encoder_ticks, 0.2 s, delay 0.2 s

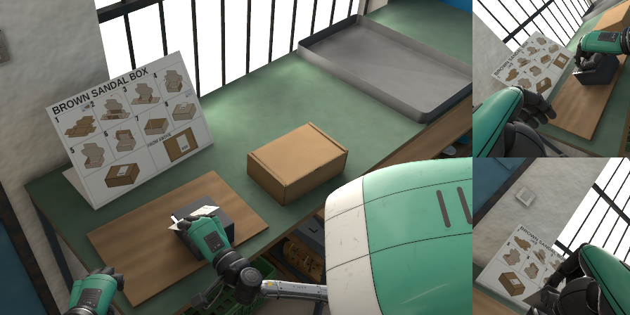R joints 18 12 -48 102 -69 -53 79, 558 -11 944, 85 -4 -53, 53 -3 85, 0, tips 16 42 123, 17 52 125, 6 44 63, -10 41 57, -22 41 52. L joints 89 88 -93 124 100 -27 -19, 461 222 998, 25 -23 -94, -67 66 -34, 50, tips 15 -14 124, 21 -79 126, 4 -80 125, -13 -80 121, -27 -82 109. Torso joints 277. Base. Camera -72 387 1867, 54 -48 -69, -66 -75 1
2253,2182,1507,3213,1259,1446,2944,0,16,42,123,17,52,125,6,44,63,-10,41,57,-22,41,52,3064,3054,987,3457,3190,1742,1829,50,15,-14,124,21,-79,126,4,-80,125,-13,-80,121,-27,-82,109,277,0,0,2048

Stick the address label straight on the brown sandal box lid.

2280,2262,1585,3419,1599,1406,2658,0,16,50,121,19,41,121,6,45,63,-10,43,56,-21,42,51,3064,3054,987,3458,3187,1742,1832,51,14,-14,124,21,-79,126,4,-79,125,-13,-80,121,-27,-81,109,277,0,0,2048
